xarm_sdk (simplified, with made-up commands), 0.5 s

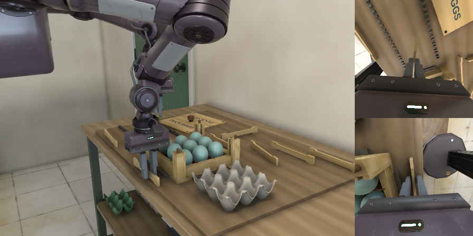R 331 -98 30, 0 0 -100, -100 4 0, 16. L 495 144 117, 0 0 -100, 87 -50 0, 5. Base. Camera -20 -838 416, 50 82 -28, 85 -52 -3
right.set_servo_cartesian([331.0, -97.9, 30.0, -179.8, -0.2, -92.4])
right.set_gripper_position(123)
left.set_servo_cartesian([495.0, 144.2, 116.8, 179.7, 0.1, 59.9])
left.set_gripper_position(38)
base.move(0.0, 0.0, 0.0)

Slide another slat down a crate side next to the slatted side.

right.set_servo_cartesian([331.1, -98.6, 29.9, -179.8, -0.2, -92.4])
right.set_gripper_position(0)
left.set_servo_cartesian([510.4, 44.3, 145.4, 179.9, -0.4, 11.2])
left.set_gripper_position(0)
base.move(0.1, 0.0, 0.0)
